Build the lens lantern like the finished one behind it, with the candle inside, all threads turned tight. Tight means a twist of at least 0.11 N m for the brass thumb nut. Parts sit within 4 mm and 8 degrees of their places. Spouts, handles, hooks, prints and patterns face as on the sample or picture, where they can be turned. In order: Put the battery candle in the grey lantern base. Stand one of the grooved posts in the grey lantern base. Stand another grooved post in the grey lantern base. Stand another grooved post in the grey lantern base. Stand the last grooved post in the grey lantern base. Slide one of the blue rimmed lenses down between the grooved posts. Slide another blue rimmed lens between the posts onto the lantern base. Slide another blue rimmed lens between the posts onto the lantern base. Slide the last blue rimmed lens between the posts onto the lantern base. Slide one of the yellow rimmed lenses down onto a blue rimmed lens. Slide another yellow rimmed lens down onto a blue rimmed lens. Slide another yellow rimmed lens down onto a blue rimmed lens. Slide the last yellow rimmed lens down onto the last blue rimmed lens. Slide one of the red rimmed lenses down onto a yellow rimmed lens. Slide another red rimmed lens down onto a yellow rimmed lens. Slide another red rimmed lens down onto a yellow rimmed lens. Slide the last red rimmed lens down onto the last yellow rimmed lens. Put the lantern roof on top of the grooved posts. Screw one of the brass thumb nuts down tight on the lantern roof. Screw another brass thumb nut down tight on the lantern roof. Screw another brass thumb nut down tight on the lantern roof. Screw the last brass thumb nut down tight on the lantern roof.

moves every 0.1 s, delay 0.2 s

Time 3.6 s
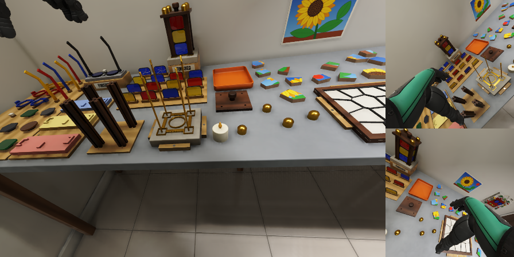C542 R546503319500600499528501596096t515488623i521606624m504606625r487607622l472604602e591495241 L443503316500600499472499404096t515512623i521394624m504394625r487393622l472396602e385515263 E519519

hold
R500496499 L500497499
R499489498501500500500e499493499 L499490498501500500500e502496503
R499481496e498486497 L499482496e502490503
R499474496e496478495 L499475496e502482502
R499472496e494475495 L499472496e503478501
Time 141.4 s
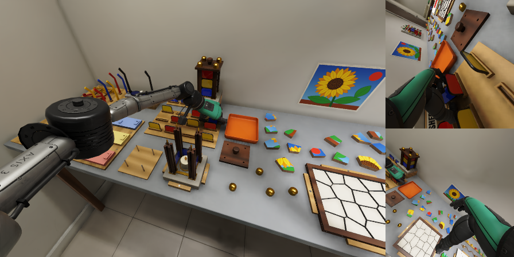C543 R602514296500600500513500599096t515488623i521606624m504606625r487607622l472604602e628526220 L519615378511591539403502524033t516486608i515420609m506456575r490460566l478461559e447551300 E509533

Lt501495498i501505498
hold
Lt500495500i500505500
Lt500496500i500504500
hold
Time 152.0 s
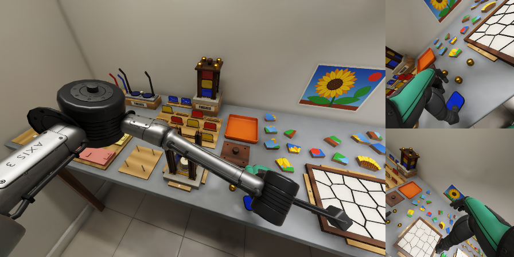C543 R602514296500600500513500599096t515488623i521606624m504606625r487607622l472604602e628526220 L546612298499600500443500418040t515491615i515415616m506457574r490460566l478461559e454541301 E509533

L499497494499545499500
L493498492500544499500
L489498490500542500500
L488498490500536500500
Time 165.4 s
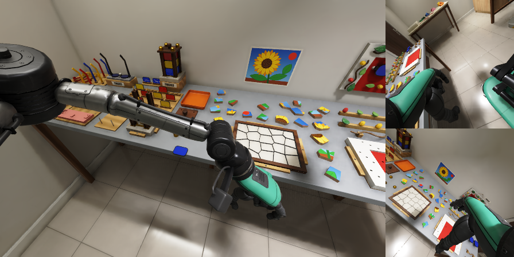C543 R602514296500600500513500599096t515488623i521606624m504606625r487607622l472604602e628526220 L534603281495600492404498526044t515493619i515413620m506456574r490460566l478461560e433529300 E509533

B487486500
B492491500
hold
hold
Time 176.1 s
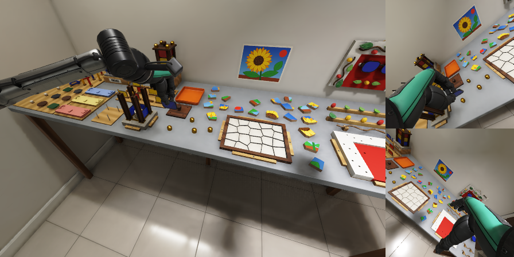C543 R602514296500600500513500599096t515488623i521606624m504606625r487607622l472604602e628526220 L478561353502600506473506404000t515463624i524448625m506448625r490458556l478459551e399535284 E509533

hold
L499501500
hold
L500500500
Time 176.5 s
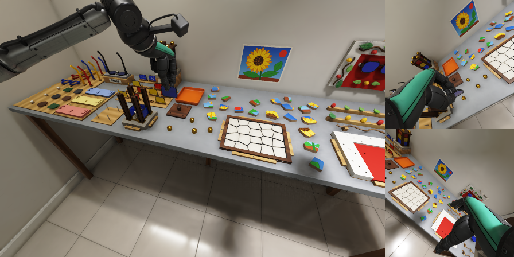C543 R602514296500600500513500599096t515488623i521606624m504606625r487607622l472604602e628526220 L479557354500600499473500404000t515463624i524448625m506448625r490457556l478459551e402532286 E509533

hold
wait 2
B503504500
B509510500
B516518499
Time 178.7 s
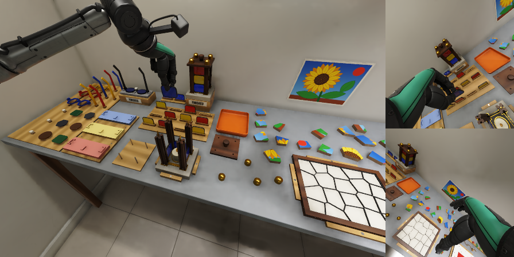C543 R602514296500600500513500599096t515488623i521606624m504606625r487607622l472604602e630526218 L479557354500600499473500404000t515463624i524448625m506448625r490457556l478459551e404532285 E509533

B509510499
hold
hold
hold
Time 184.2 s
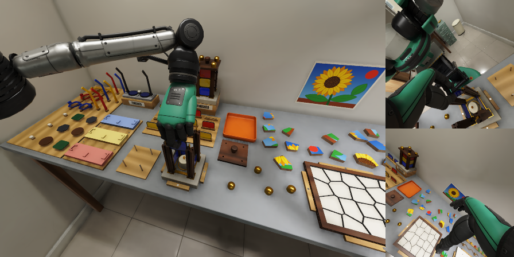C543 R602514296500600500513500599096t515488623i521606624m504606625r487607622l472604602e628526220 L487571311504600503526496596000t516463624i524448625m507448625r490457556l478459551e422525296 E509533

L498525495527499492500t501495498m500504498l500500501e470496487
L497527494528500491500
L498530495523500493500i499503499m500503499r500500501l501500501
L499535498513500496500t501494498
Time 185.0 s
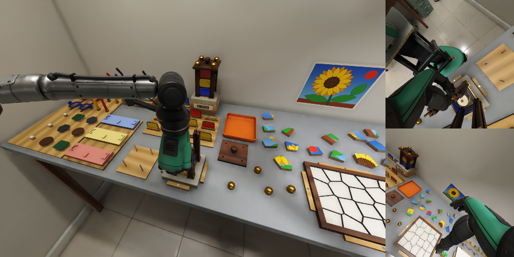C543 R602514296500600500513500599096t515488623i521606624m504606625r487607622l472604602e628526220 L487595310515588545523453585003t516466624i524448626m507448625r490458557l479459552e410531291 E509533

hold
L500500501
hold
hold
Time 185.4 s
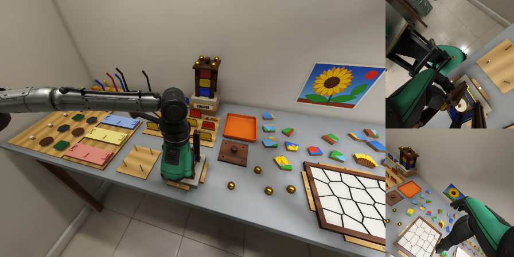C543 R602514296500600500513500599096t515488623i521606624m504606625r487607622l472604602e628526220 L487600311515588544523453585003t516466624i524448625m507448625r490458558l478460553e410533292 E509533

Lt500496499i500501500m500501499
Lt500499500i500499500m500500501
Lt500501500m500499500
Lt500502500i500498500m500498500
L500500500t500502500i500498500m500497500
Lt500503500i500497500m500497500
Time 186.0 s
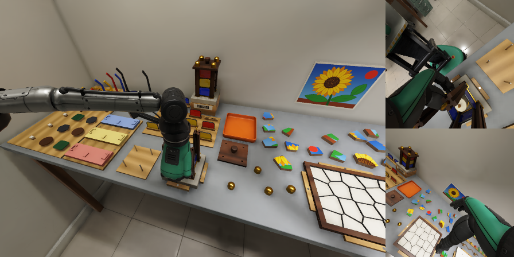C543 R602514296500600500513500599096t515488623i521606624m504606625r487607622l472604602e628526220 L487600311515588545523453585007t515468624i524446626m507446625r490458558l478460553e410533292 E509533

Lt500508500i500487500m500488500r500500502l500500502
Lt500509500i500487500m500488500r500501505l500501504
Lt500508500
Lt500505500r500501505l501501504
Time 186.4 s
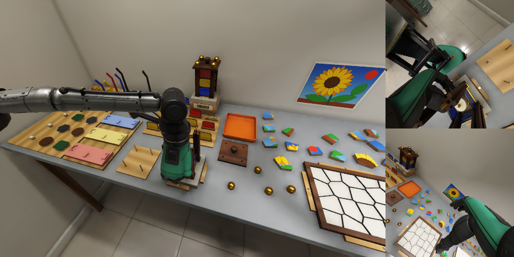C543 R602514296500600500513500599096t515488623i521606624m504606625r487607622l472604602e628526220 L487600311515588545523453585024t515474624i524436625m507436625r490459561l478460555e410533292 E509533

Lt500503500r500500502
Lt500502500r500500502
Ll500500501
hold
L500494500e501495500
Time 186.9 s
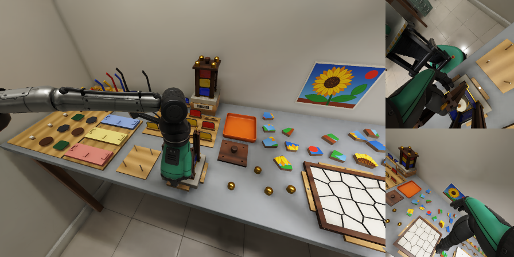C543 R602514296500600500513500599096t515488623i521606624m504606625r487607622l472604602e628526220 L487600311515588545523453585032t515480624i524432625m507433626r490459566l478461559e410533292 E509533

L500483500t500499500e500491499
L500470500e497486497
L500460500t500498500e499484497
L500456500t500497500e500483497
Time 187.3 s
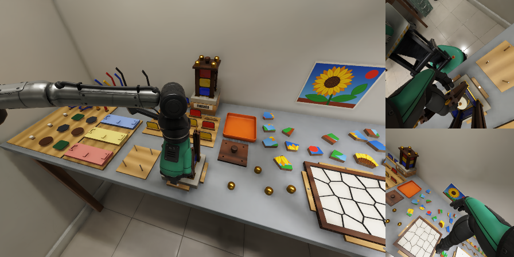C543 R602514296500600500513500599096t515488623i521606624m504606625r487607622l472604602e628526220 L487594310515588545523453585032t515479624i524432625m507432626r490459566l478461559e410530291 E509533

L500455501t500496500e501482497
L500455501
L500459500t500498500
L503468499499497500500
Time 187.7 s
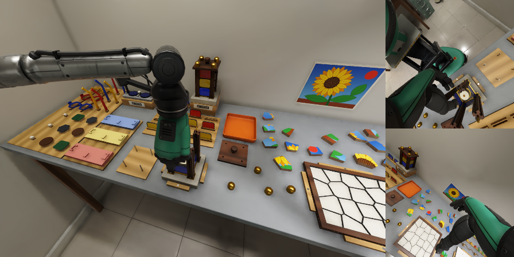C543 R602514296500600500513500599096t515488623i521606624m504606625r487607622l472604602e628526220 L487573310515588545523453585028t515475624i524432625m507432626r490459566l478461559e410522290 E509533

L509482498499491501500
L519495497497482501500e518492508
L531506497495470500500e527494511
L540512500494460500500e532498513
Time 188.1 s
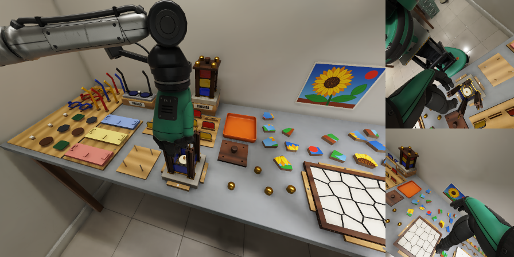C543 R602514296500600500513500599096t515488623i521606624m504606625r487607622l472604602e628526220 L490567310509589544513455588027t515475624i524432625m507432626r490459566l478461559e414519291 E509533

L544516504493455499500e534502513
L544516510493453497500e531505511
L541516517494453496500e526504508
L537516523495453495500e520506506
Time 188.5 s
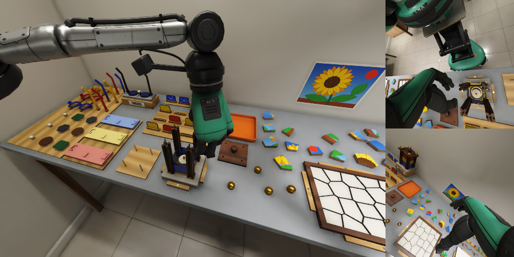C543 R602514296500600500513500599096t515488623i521606624m504606625r487607622l472604602e628526220 L506573311485593534460463584027t515475624i524432625m507432626r490459566l478461559e427519296 E509533

L533517529495452494500e516507505
L527516533496452493500e510505503
L520517536497452492500
L513515538499453491500
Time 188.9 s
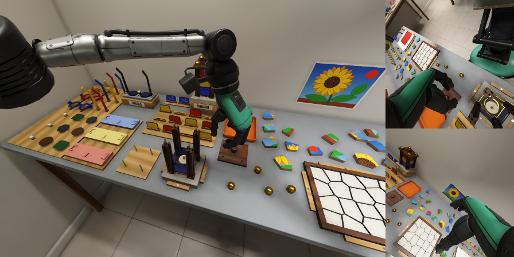C543 R602514296500600500513500599096t515488623i521606624m504606625r487607622l472604602e628526220 L520580323475596510410473535027t515475624i524432625m507432626r490459566l478461559e434520298 E509533

L506516539500453491500e494500499
L499516539501453492500e492494497
L492516538502452492500e491490496
L486516534503453492500e490485494
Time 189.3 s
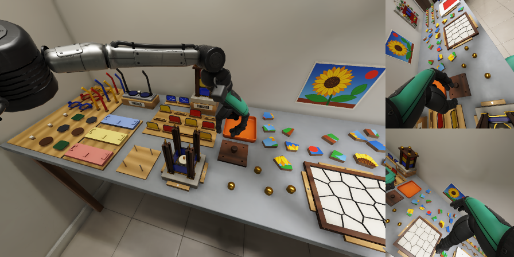C543 R602514296500600500513500599096t515488623i521606624m504606625r487607622l472604602e628526220 L523586338484599496405483472027t515474624i524432625m507432626r490459566l478461559e434521298 E509533

L480516530504453493500
L475516525505454494500
L471517520506454495500e493492496
L474517514506461496500
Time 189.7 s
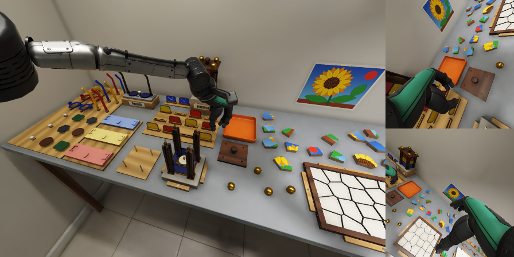C543 R602514296500600500513500599096t515488623i521606624m504606625r487607622l472604602e628526220 L515594350496600495442493419027t515474624i524432625m507432626r490459566l478461559e432515296 E509533

L480518509505471497500
L487515504503483499500e498510502
L494508501
L498502500
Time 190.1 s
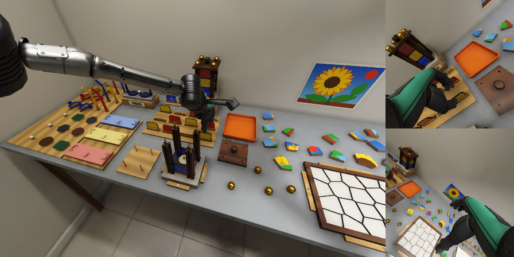C543 R602514296500600500513500599096t515488623i521606624m504606625r487607622l472604602e628526220 L508599353501600500473500404027t515474624i524432625m507432626r490459566l478461559e430516296 E509533

hold
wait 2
L500507499t500495500i500505500m500506500
L500514499500500501500
L500517499t500495500i500506500m500506500
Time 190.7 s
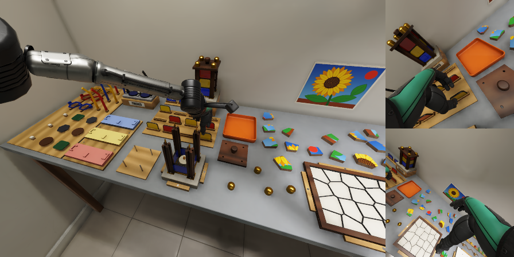C543 R602514296500600500513500599096t515488623i521606624m504606625r487607622l472604602e628526220 L508600353500600500475500403027t515474624i524432625m507433626r490459566l478461559e430518297 E509533

L500514500t500496500i500506500m500506500
L500508500t500496500i500506500m500506500
Lt500496500i500506500m500506500
L500500500t500496500i500506500m500506500
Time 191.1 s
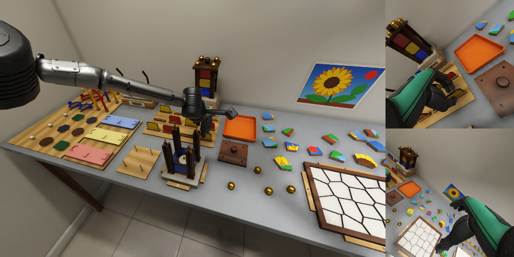C543 R602514296500600500513500599096t515488623i521606624m504606625r487607622l472604602e628526220 L508606353499600500475500403013t515468624i524440626m507441626r490459566l478461559e431521298 E509533

Lt499495500i500506500m500506500
Lt499495500i500505499m500504499
L500498499t500498499i499502499
L500489500t501494498i499503499m499504498r500500499l501500499
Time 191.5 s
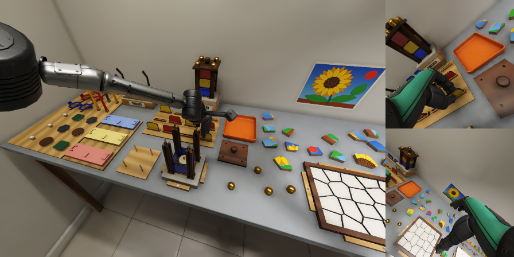C543 R602514296500600500513500599096t515488623i521606624m504606625r487607622l472604602e628526220 L508606353499600500475500403002t515464625i524447626m507448626r490459566l478461559e431521298 E509533

L499477500t501489496i498504498m499506497r500500497l501500497e496487496
L497463497t501488496i499505498e493479492
L494454492t501488496i499506498m499506497r500500497l501500497e486474488
L488450481r500500497l501499498
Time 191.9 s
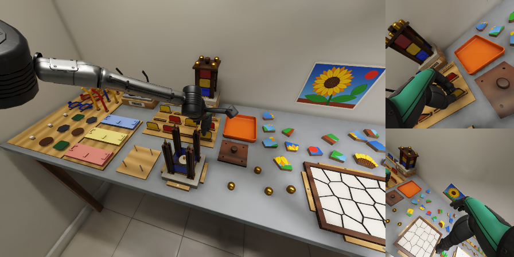C543 R602514296500600500513500599096t515488623i521606624m504606625r487607622l472604602e628526220 L508600353500600500475500403000t515463624i523448625m506449626r490459564l479461557e429516296 E509533

L481453471l501499498
L478453466r500500497l500500498
L478453466e467481475
L479456467r500499497l500500498e470482474
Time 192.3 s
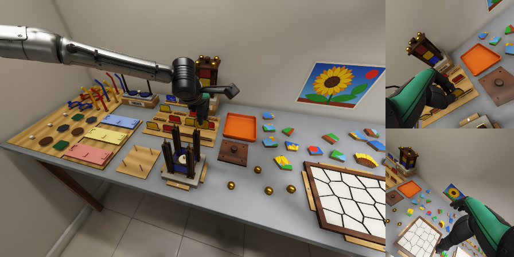C543 R602513296500600500513500599096t515488623i521606624m504606625r487607622l472604602e628526220 L502581344500600501475501403000t515463624i524448626m506449626r490460561l479460555e418506288 E509533

L481460469499500500500e473486475
L485472476e479493481
L489486483r500499498l500499499e486498488
L494503491e494501496
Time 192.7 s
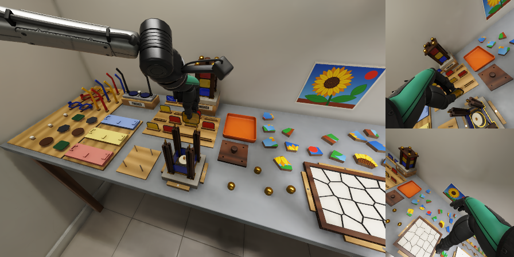C543 R602514296500600500513500599096t515488623i521606624m504606625r487607622l472604602e628526220 L494564331500600501474501403000t515463624i524448626m506449626r490459558l479460552e407501278 E509533

L498514497
L500513500r499499499l500499499
L500506500
hold
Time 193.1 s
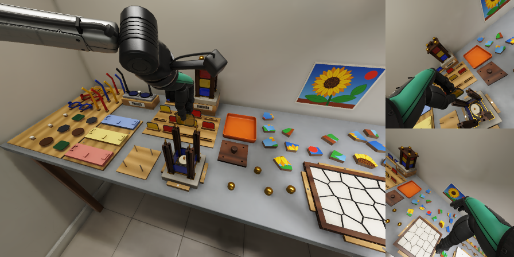C543 R602514296500600500513500599096t515488623i521606624m504606625r487607622l472604602e628526220 L492566328500600500474500403000t515463624i524448626m506449626r490458556l478459551e406502278 E509533

hold
hold
hold
L500504501500501500500
L500508502500502500500
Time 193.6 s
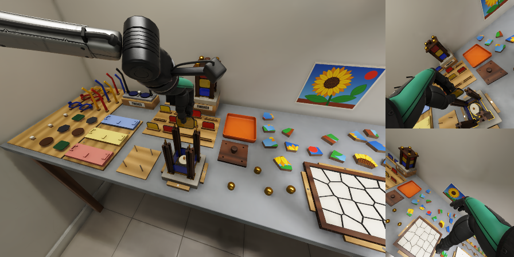C543 R602514296500600500513500599096t515488623i521606624m504606625r487607622l472604602e628526220 L492567328500600500474500403000t515463624i524448626m506449626r490457556l478458551e405503278 E509533

L500510502500502500500
L500510501
L500511500
L500510500
